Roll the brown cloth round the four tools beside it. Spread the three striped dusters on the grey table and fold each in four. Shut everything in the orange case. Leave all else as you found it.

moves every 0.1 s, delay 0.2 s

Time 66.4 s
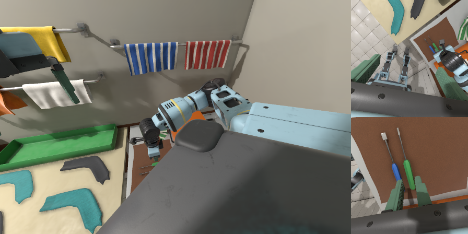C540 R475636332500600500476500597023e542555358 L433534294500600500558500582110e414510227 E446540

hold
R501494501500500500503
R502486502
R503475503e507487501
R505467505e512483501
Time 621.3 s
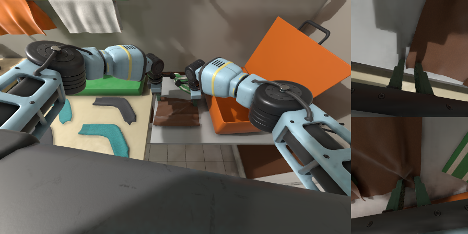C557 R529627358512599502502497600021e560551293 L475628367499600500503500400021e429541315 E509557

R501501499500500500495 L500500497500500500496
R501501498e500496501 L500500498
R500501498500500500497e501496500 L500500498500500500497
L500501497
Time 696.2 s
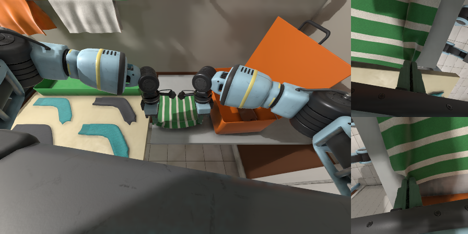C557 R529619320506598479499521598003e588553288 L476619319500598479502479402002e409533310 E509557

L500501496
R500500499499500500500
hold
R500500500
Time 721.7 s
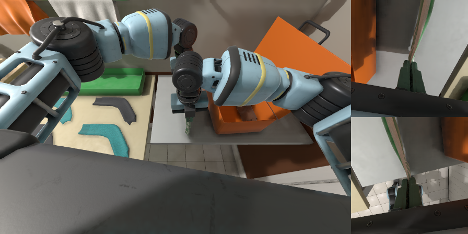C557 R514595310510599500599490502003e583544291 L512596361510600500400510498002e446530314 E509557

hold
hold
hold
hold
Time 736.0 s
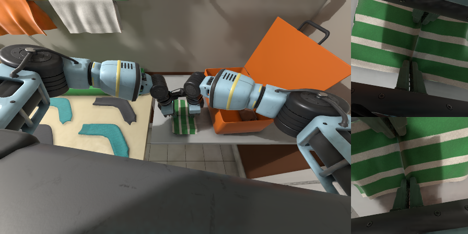C557 R523628336505600501498499600005e579555291 L499627336529596501502501400004e417542313 E509557

R500487500500500499500 L499489499
R500484500501500499500 L500485500
R501480501501500498500 L501480501501500499500
R501476502502500498500 L501476502502500498500
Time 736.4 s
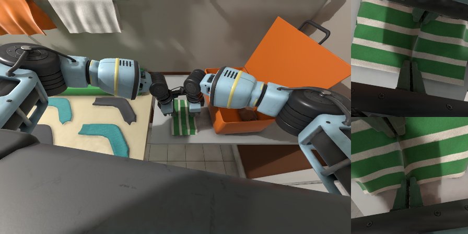C557 R523623336506600501498499600005e580552291 L499624335530596501502500400002e416540312 E509557

R501473502503500498500 L501473502503500498500e493483498
R502472503503500498500 L502472502504500499500
R503471503503500498500 L502471502503500499500
R502472503503500498500 L502472503503500498500
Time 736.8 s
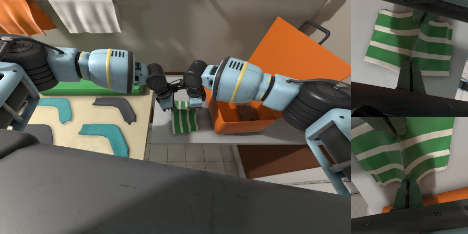C557 R523613337509599504498496600005e581546292 L500613336532595504502504400002e414533312 E509557

R502474507504501498500e501482501 L503474508504500498500
R503477513506501498500e498482502 L503477513506501498500
R505482523508500498500 L505482523508501498500
R506487532510500497500 L506487533511501497500e505495501
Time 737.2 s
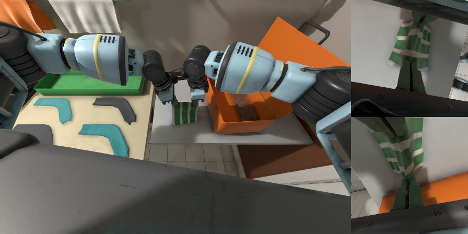C557 R524601339512599510498490599005e581538292 L501601339534593510502510400002e412528311 E509557

R507491539512501497500 L507491539512501497500e508497502
R507493541513501497500 L507492541512500497500e508499502
R507493542513500498500 L507492542513500497500
R507493542513500498500 L506493542514501498500
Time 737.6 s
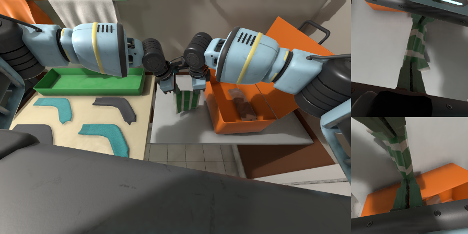C557 R527595353516596525499475597004e577536293 L504596353538589523501525403002e415527312 E509557

R506495542514501498500 L506495542514501498500
R505498542514501498500 L505497543514500498500e512506503
R504501543515500499500 L504500543514500499500e514506503
R503502543515500499500 L502502543514500500500e517508504
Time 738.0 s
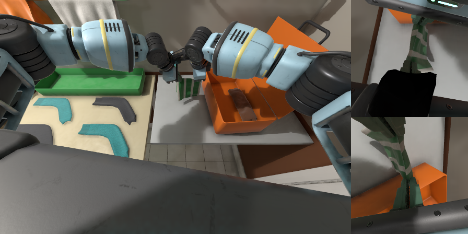C557 R529593372519589542498457590004e571536294 L506593372541582540501543410002e420529313 E509557

R503505542515500500500 L502503543515500500500
R502505542515500500500 L502503542515500500500
R502505539514500500500 L502504538514500500500
R502504535513500500500 L501502535513500500500
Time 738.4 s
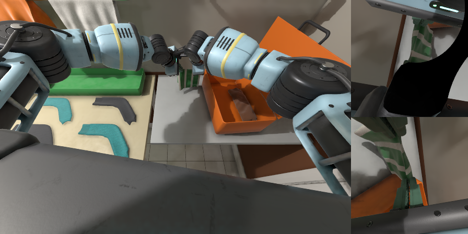C557 R531593390519578560498439579004e561541294 L507594390542572556501561421002e427534314 E509557

R502503527510500500500 L501502528510500500500
R501503516507500500500 L501502519507500500500
R501503508 L500500511504499499500
hold
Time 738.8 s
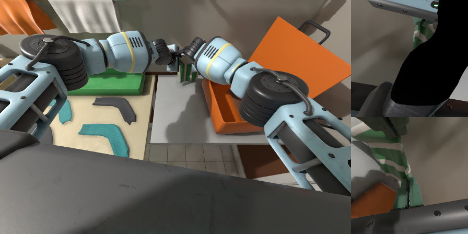C557 R531594404519567572498427568004e547547293 L508595404542562566500573432002e434539315 E509557

L499500501501500500500
hold
hold
hold
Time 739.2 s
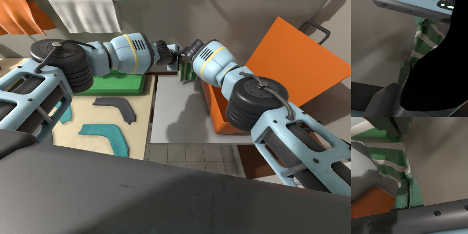C557 R532594405519565573498425567004e543548292 L508595405542560568501575434002e434540315 E509557

hold
hold
L500500500
hold
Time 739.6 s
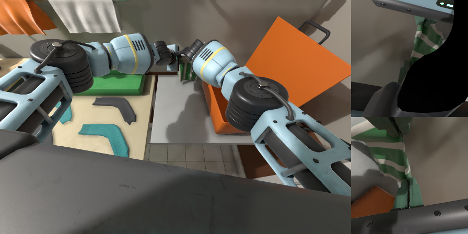C557 R531595405519565573498426567004e543548292 L508595405542560568501575434002e434540315 E509557

hold
hold
hold
hold
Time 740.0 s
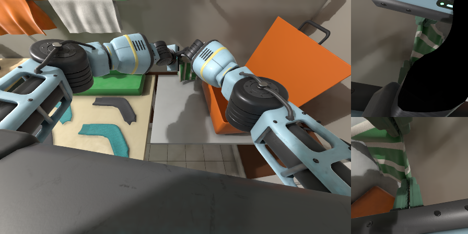C557 R532595405519565573498426567004e543548292 L508595405542560568501575434002e434540315 E509557

hold
hold
hold
R501500500501500499500
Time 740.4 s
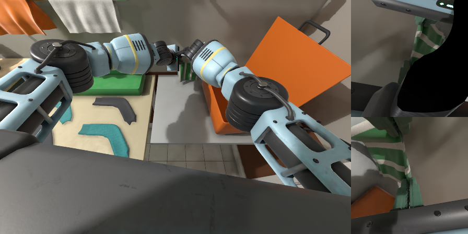C557 R532595405519565573498426567004e543548292 L508595405542560568501575434002e434540315 E509557

R501500503504500500500 L500500504503499500500
R501500507507500501500 L500500507506499501500
R501502510509500501500 L500501509509499501500
R500503510509500500500 L500502510510498501500
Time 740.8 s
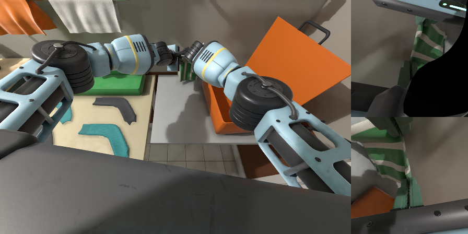C557 R532595407519562577499422563004e546548292 L508595407542557571501578437002e435541315 E509557

R501506505506500500500e492508497 L500507507
R501509500 L500509502
R502510497499500500500 L501510498e501503499
R501511495497500500500 L500510495498500500500
